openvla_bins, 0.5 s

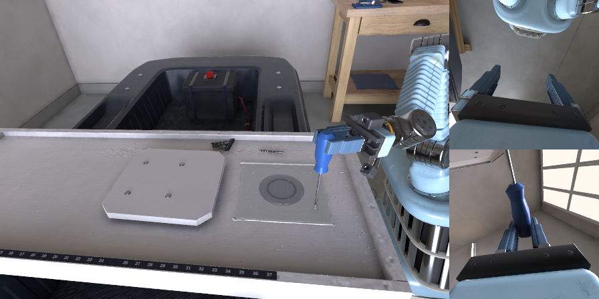R 196 -16 555, -94 13 -33, 34 54 -77, 29. L 820 -76 585, 7 81 59, 99 2 -14, 94. Camera 1298, -7 -81 -59

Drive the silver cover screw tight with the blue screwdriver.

128 128 128 134 189 175 0 128 128 128 128 128 128 255
